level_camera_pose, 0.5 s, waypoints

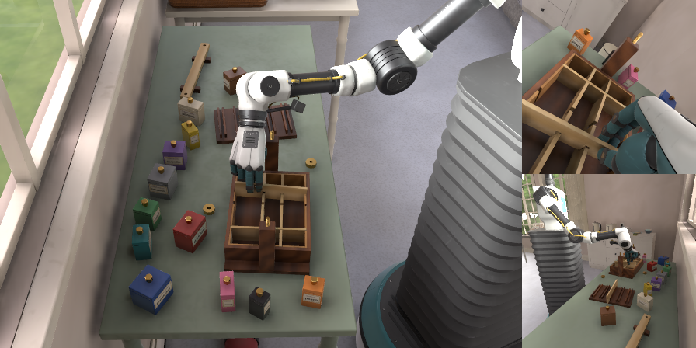R -12 951 936, -1 100 -7, -11 -7 -99, 1, tips 14 40 124, 23 55 125, 6 56 125, -10 40 59, -21 40 54. Base. Camera 1030, 0 70 71, 100 0 0
R497738484499600493489493401001t500500500i500500500m500500500r500500500l500500500 B500500500

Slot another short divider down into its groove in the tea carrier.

R496743484500600493489493401000t503519493i498491496m500491496r499502497l500501498
